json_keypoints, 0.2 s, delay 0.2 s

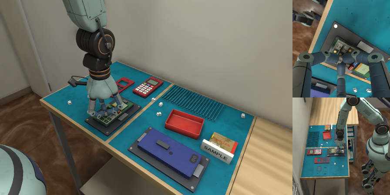R 345 -4 37, 1 0 -100, 100 1 1, 10, tips 0 -14 133, 10 6 132, -12 7 132. Base. Camera 34 -376 471, 66 44 -61, 58 -81 4
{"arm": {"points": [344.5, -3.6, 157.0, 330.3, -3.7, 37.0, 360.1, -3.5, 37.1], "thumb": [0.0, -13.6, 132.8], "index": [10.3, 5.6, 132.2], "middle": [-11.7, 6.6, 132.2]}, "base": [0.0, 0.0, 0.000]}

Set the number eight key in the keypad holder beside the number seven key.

{"arm": {"points": [344.6, -1.8, 151.1, 335.3, -1.8, 31.1, 355.3, -1.7, 31.2], "thumb": [0.0, -6.3, 127.8], "index": [3.2, 0.9, 127.2], "middle": [-3.8, 1.6, 127.0]}, "base": [-0.1, 0.3, 0.000]}
